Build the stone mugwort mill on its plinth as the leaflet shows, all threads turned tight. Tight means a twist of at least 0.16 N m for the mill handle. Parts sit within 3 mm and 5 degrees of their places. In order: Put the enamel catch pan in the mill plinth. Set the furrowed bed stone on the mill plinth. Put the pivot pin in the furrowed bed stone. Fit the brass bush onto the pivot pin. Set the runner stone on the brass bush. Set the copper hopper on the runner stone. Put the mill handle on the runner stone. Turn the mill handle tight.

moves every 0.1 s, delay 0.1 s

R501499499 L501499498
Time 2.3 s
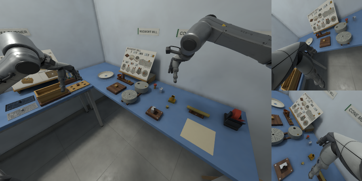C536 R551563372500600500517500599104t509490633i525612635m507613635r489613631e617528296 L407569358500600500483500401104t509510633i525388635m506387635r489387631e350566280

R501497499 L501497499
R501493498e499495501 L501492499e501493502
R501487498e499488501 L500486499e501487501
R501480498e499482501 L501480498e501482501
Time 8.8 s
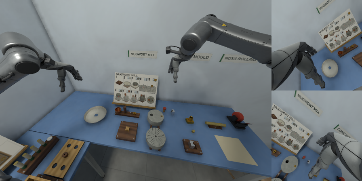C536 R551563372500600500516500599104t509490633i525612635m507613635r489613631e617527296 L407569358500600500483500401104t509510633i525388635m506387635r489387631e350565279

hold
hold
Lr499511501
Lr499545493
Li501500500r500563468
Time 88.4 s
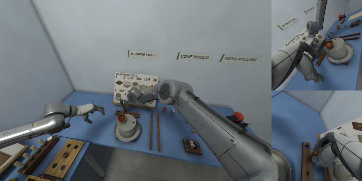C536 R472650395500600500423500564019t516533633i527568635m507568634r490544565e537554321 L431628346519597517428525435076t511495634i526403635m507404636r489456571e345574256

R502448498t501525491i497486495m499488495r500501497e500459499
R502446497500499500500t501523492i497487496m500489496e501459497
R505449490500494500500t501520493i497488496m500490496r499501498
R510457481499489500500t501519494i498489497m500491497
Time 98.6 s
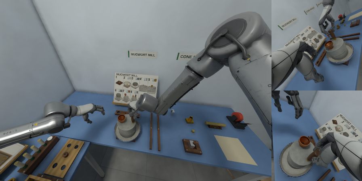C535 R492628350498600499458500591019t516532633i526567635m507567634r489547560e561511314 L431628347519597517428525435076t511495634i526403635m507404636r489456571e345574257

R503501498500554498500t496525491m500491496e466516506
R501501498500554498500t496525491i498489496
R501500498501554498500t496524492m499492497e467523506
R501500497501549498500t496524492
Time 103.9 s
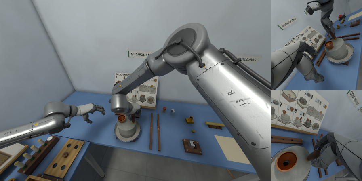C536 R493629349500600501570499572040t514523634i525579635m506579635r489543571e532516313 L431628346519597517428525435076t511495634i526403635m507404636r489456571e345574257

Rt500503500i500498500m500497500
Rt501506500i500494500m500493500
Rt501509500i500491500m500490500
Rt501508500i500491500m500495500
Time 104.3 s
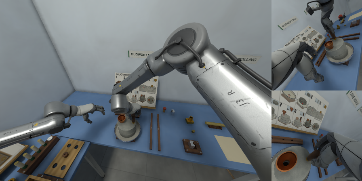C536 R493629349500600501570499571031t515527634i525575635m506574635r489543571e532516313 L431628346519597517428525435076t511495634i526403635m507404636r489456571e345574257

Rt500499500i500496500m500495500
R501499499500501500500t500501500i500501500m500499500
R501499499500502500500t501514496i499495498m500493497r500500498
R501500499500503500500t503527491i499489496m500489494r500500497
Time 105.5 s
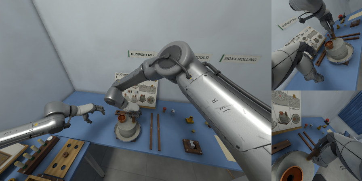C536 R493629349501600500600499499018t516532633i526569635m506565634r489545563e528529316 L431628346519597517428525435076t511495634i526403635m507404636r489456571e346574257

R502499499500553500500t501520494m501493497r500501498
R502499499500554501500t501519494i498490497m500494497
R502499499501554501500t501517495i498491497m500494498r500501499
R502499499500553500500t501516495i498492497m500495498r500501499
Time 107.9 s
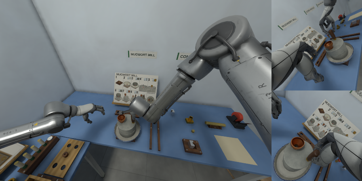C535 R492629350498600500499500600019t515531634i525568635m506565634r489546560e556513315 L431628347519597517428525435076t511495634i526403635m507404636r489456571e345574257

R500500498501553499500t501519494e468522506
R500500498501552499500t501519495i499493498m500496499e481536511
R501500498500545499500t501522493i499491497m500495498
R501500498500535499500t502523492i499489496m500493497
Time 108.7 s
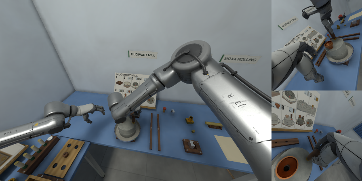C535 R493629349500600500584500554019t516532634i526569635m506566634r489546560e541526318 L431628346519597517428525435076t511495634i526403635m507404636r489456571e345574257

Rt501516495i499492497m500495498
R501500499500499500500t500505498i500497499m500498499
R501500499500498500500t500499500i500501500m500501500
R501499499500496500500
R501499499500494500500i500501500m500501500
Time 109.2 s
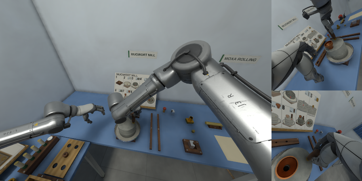C536 R493629349500600500583500556022t515530634i526570635m506566634r489546560e541526318 L431628346519597517428525435076t511495634i526403635m507404636r489456571e345574257

R501499499500486500500t500500499i500501500m500501500
R501499499501476500500t500498500i500503500m500503500
R501499500501463500500t499494500i500507500m500510500r500499503
R501499499500452500500t499491500i500508500m500511500r500499506e533492500
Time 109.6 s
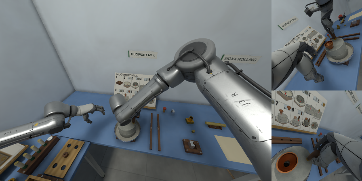C536 R493629349500600500570499572025t515529633i526571635m506569635r489546560e544524318 L431628346519597517428525435076t511495634i526403635m507404636r489456571e346574257

R502499498500447501500t499495500r500499507
R501499498500446501500m501503501r500499506e547499499
R501500498500446501500r500499505e547501497
R501499499499446501500r500499504
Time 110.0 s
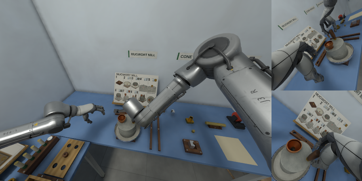C536 R492629350500600501493499600041t514522634i526579635m507580635r489544568e565522317 L431628346519597517428525435076t511495634i526403635m507404636r489456571e345574257

R501499499499446501500i500500501e542506495
R502499499500447501500
R502499499500447501500
R502499499499446501500
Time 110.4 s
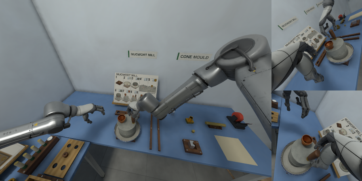C536 R492629349501600501423500564041t514522634i526579636m507580636r489544571e578523315 L431628346519597517428525435076t511495634i526403635m507404636r489456571e345574257

R501499499499446501500
R501499499499446501500e482510507
R501499500499447501500
R501499500499447500500
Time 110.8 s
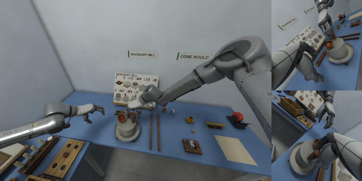C536 R492629349500600501401500489041t514522634i526579636m507580636r489544571e572525318 L431628346519597517428525435076t511495634i526403635m507404636r489456571e345574257

R501498499499446500500
R500498498499446500500e459530510
R500499498499446499500e459536508
R501499499500446499500e459539506
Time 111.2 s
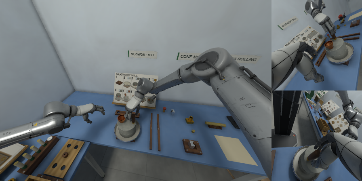C536 R492629349499600500431499428041t514522634i526579636m507580636r489544571e561533321 L431628346519597517428525435076t511495634i526403635m507404636r489456571e345574257

R501499499500447499500
R500499499500447499500
R499498498500446499500
R499499498500446499500
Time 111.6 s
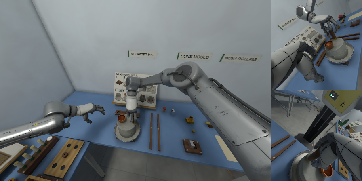C536 R493629349499600500514500401041t514522634i526579636m507579636r489544571e539543321 L431628346519597517428525435076t511495634i526403635m507404636r489456571e345574256

R500499498500447499500
R501499499501446499500
R501498499501446499500e480482492
R500498498500446499500
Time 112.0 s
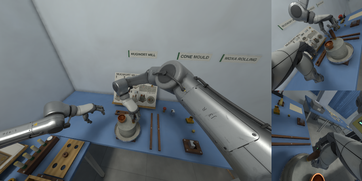C536 R493629349500600500575500434041t514522634i526579636m507579636r489544571e530538318 L431628346519597517428525435076t511495634i526403635m507404636r489456571e345574257

R500498499500447499500e495478494
R500498499501447500500e503479497
R499499499501446500500
R500499498500448500500
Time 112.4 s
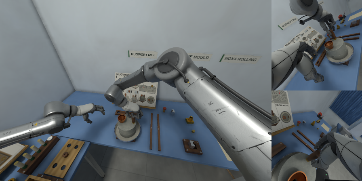C536 R493629349500600500598500518041t514522634i526579636m507579636r489544571e530526316 L431628346519597517428525435076t511495634i526403635m507404636r489456571e346574257

R500498498500456500500
R500498498500466500500
R500498498500481500500
hold
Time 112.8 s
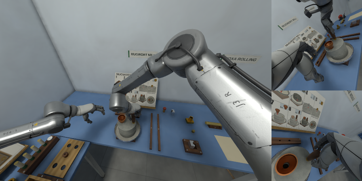C536 R493629349500600500574500568041t514522634i526579636m507579636r489544571e533519314 L431628346519597517428525435076t511495634i526403635m507404636r489456571e345574257

hold
hold
R501500499t500502501i500495500m500496500
Rt501506501i500491500m500492500
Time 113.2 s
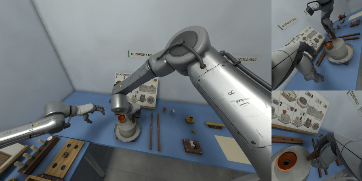C536 R493629349500600500570500571041t514522634i526579636m507579636r489544571e534518314 L431628346519597517428525435076t511495634i526403635m507404636r489456571e345574257

Rt501509501i500493500m500490500
Rt501505500i500493500m500494500
Rt501506500m500496500
R501499499501501500500t500505499i499497499m500498499
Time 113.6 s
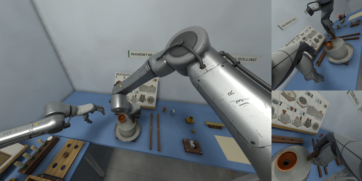C536 R493629349500600500570500571024t515529635i526569636m507569636r489544571e534518314 L431628346519597517428525435076t511495634i526403635m507404636r489456571e345574257

R501499499500502500500t501514496i499494497m499494497r500500498
R501499499500503500500t502522492i498490496m499491495r500500497
R501499499500505501500t501519494i499491497m500493497r500500497
R501498499500508500500t502521493i498488496m500492497r500500497
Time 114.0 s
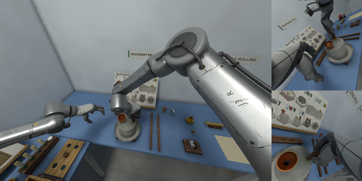C536 R493629349500600500572500569020t515532634i526568635m506567634r489544569e533519314 L431628346519597517428525435076t511495634i526403635m507404636r489456571e345574257

R501498499500515500500t502524492i498486496m500490497r500500497
R501498499501524500500t501521493i498488496m500492497r500500497
R501498499501537500500t501518495i498491498m500494498r500500497
R502499499500548500500t501516495m500495498r500501497
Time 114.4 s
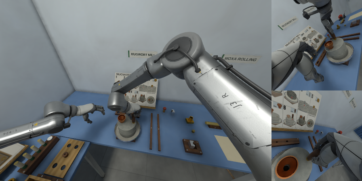C536 R493629349500600501589499545019t515531634i526568635m507566634r489544565e530524315 L431628346519597517428525435076t511495634i526403635m507404636r489456571e345574257

R501499499500553500500t501517495r500501497e492532505
R501499499500553501500t501516495i499492497r500501497
R501499499500553501500t500515496i499493498m500496499
R502499499500553500500t500513496r500501499
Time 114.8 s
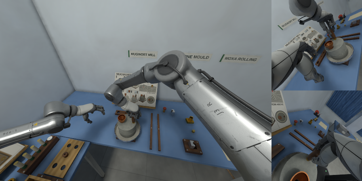C536 R493629349500600500595500469020t515531634i526568635m507566635r489545561e530537318 L431628346519597517428525435076t511495634i526403635m507404636r489456571e346574257

R502499499500553500500t500513497m499497499r499502499
R502499499500554500500t500512497i498494498
R502499499500554501500t500512497
R502499498500554501500t500511497i499494498m500497499e536512507
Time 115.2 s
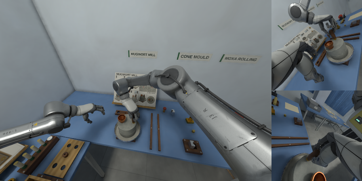C536 R493629349501600500545499411020t515531634i526568636m506567635r489547560e539548321 L431628346519597517428525435076t511495634i526403635m507404636r489456571e346574257

R503499498500553501500t500512497
R502499499500553500500t500513497i499493498
R502499498500554501500t500513496m500496498e551496500
R502499498501554501500t500513496
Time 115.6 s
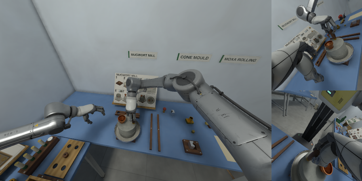C536 R492630349501600499468500405020t515531634i526568635m506567635r488547560e558548322 L431629346519597517428525435076t511495634i526403635m507404636r489456571e345575257

R502499498500554501500t499512497
R501499499500554501500t500515496i499492498m500495499
R501499498501554501500t500518495i498491497m500494498
R501499498501554501500t500518495
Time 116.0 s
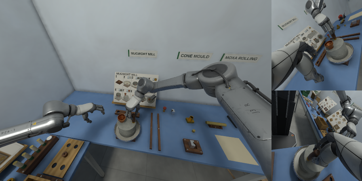C536 R492628349501600499414501449020t515531634i526568635m506567635r488547560e574541320 L431626346519597517428525435076t511495634i526403635m507404636r489456571e345573257

R501499498501553502500t500517495
R500499498501553501500t499516495
R500499497500554501500t499515495m500495498
R500499497500553501500t499516495
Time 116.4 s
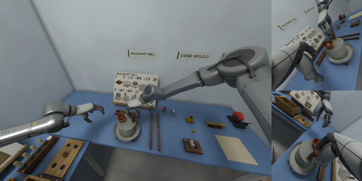C536 R492628349500600499406500535020t515531634i525568635m506567635r488547560e575520315 L431626346519597517428525435076t511495634i526403635m507404636r489456571e344573257

R500498498501553500500t499517495e441457494
R500498499502554499500t499520494i499490497m500494498e447474496
R502499499502554499500t500521493m500493497e461494500
R503500498501554498500t500522494m500494498e475511505
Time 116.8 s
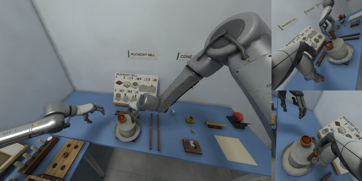C535 R492629350498600499460500592020t515530634i526567635m506566634r488547560e557510314 L431628346519597517428525435076t511495634i526403635m507404636r489456571e345574257

R503500498500554498500t499520494i498492497m500495498e471515506
R502500498500553498500t499519494
R500500498501553498500t499517495i498492498m500495498e473526508
R500499497501552498500t498517495i499493498m500496498e483534510
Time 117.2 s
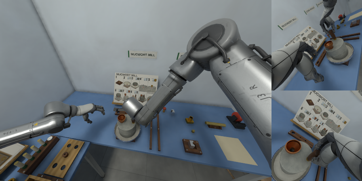C535 R492629350498600500537501593020t515531634i525567635m506566635r488547560e546518317 L431628346519597517428525435076t511495634i526403635m507404636r489456571e345574257

R502500498500545499500t498518495i499492498
R502500498500534499500t498517495
R501499497500519498500t498517495
R500499498500507499500t498517495m500495498
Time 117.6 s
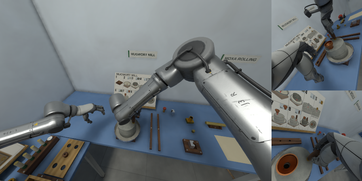C536 R493629349499600500583501556020t515531634i526567635m507567634r488547560e540525318 L431628346519597517428525435076t511495634i526403635m507404636r489456571e345574257

R501499498t498517495
Rt498517495
Rt498517495
Rt498516496i499492498m500495499 Lt500501500i500498500m500498500
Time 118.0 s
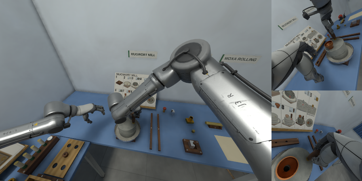C536 R493629349500600500584500554020t515531634i526568635m507567634r488547560e540525318 L431628346519597517428525435076t511495634i526403635m507404636r489456571e345574257

R501499499500499500500t499507498i499497499m500498499 L502500500499499499500t499505500i500495500m500494500
Rt500499500i499500500m500500499 L505502501498498498500t499508500i500492500m500491500
R501499499500497500500i500501500m500501500 L509503504496498497500t498510499i500492500m500490499
R501499499500495500500m500501500 L512504506494497496500t499510499i500491500m500490500
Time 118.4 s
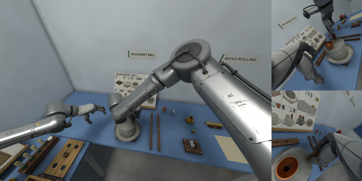C536 R493629349500600500584500555023t515529634i525568636m507567634r488547560e540525318 L433629347520597515430525433090t510502634i526396635m507396636r489456571e346576258

R501499499500489500500t500500499i500501500m500501500 L514506508492496494500i499495500m500493500
R501499499500480500500t500499500i500502500m500502500 L517508510491495493500i500496499
R501499500500467500500t499495500i500506500m500507500r500499502 L518509511490494493500
R501499499500455500500t499491500i500509500m500510500r501498506e530490500 L519509510489494492500
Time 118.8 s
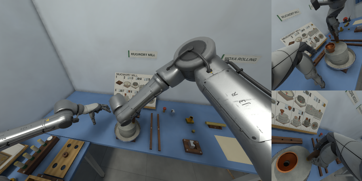C536 R493629349500600500568500573026t515528634i526571636m507570635r488547560e543524318 L439632351529596504437522426104t509510633i526389635m507388635r489456571e349583264

R502499498500448501500t499494500r501497507 L519509510489495492500
R501499498500446501500t500498500m500504501r500498507e547497500 L519509510490495492500
R501500498500446501500r500499505e548499498 L520509511490494492500
R501500498500446501500 L519510511489494493500
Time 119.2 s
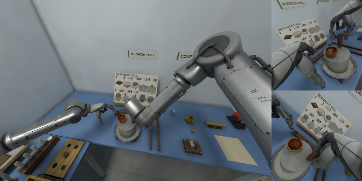C536 R492629349501600500488500599041t514522634i526579636m507579635r489544569e562520317 L449637356542590490447515417104t509510633i526387635m507387635r489456571e356595273

R501499499500447501500r500500502e545507496 L518510510489494493500
R502499499499446501500 L518510510490494492500
R502499498499446501500 L518511508491495493500
R501499499499446502500 L518513506493496494500
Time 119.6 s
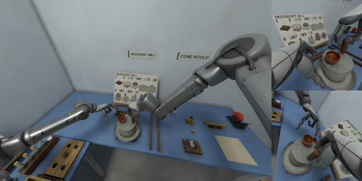C536 R492630349501600500427501568041t514522634i526579636m507579636r489544571e575521316 L456641360552583480454507411104t509510633i526387635m507387635r489456571e360601278

R501499500499446502500 L517515502495497496500
R501499499499447501500e486512507 L515517498497498498500
R501499499499447500500 L514517495499499499500
R502499499499447500500 L512515494
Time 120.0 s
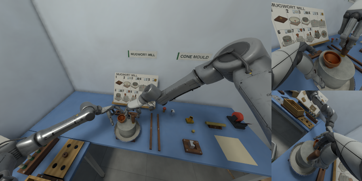C536 R492629349500600500401500485041t514522634i526579636m507579636r489544571e573525317 L463649360557579476458503409104t509510633i526387635m507387635r489456571e367610280

R501499500499446500500 L509510495
R500499499499446500500 L507505496
R500499499499447500500e457531508 L506503496
R499498499499447500500e460538506 L507502496
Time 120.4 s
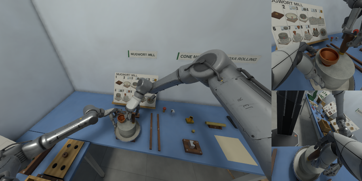C536 R492629349499600500442500419041t514522634i526579636m507579636r489544571e558535321 L467653358557579477458503409104t509510633i526387635m507387635r489456571e370613279

R500499499500446499500e458537503 L506500497
R501499499500447499500
R500499498500447499500
R499498498500446499500
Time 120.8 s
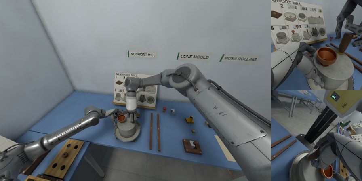C536 R493629349499600500508500400041t514522634i526579636m507579636r489544571e545544321 L468653358557579477458503409104t509510633i526387635m507387635r489456571e370615279

R500498498501446499500
R500499498501446499500
R500499498501447499500
R501499499500447499500
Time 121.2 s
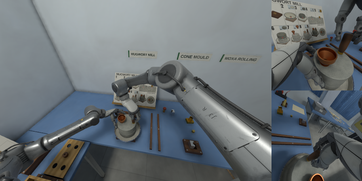C536 R493630349500600500577500437041t514522634i526579636m507579636r489544571e531540319 L468653358557579477458503409104t509510633i526387635m507387635r489456571e371614279

R500499499500446499500e490478493
R499498499501446500500
R500498498501446500500
R500498498500447500500
